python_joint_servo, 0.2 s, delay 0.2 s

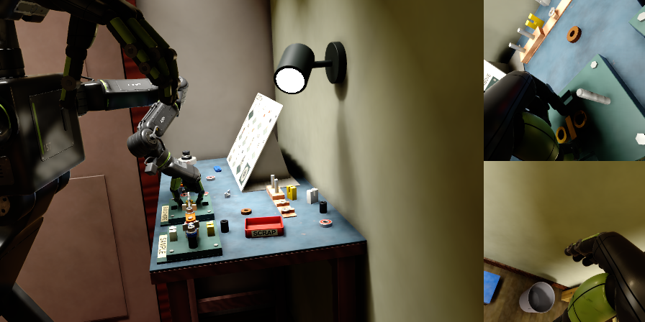R joints 130 75 -88 82 -90 95 -173, 442 -488 416, -1 0 -100, 100 0 -1, 96, tips 15 -12 123, 21 106 124, 4 106 125, -13 107 122, -28 104 102. L joints 89 41 -120 137 37 -98 112, 353 199 36, -6 25 -97, -97 -22 0, 21, tips 15 -23 124, 15 -73 125, 6 -45 65, -10 -42 57, -22 -41 52. Torso joints 444. Base. Camera 613 -960 459, -8 96 -26, 99 6 -8
right.servo_j([2.268, 1.303, -1.538, 1.434, -1.568, 1.663, -3.012])
right.gripper.move(0.096)
right.move_thumb(0.015, -0.012, 0.123)
right.move_index(0.021, 0.106, 0.124)
right.move_middle(0.004, 0.106, 0.125)
right.move_ring(-0.013, 0.107, 0.122)
right.move_little(-0.028, 0.104, 0.102)
left.servo_j([1.546, 0.713, -2.097, 2.391, 0.650, -1.714, 1.949])
left.gripper.move(0.021)
left.move_thumb(0.015, -0.023, 0.124)
left.move_index(0.015, -0.073, 0.125)
left.move_middle(0.006, -0.045, 0.065)
left.move_ring(-0.010, -0.042, 0.057)
left.move_little(-0.022, -0.041, 0.052)
torso.move(0.444)
base.move(0.000, 0.000, 0.000)

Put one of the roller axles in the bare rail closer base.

left.servo_j([1.568, 0.727, -2.080, 2.399, 0.675, -1.714, 1.929])
left.gripper.move(0.016)
left.move_thumb(0.015, -0.028, 0.124)
left.move_index(0.015, -0.068, 0.125)
left.move_middle(0.007, -0.044, 0.074)
left.move_ring(-0.009, -0.040, 0.066)
left.move_little(-0.021, -0.039, 0.060)
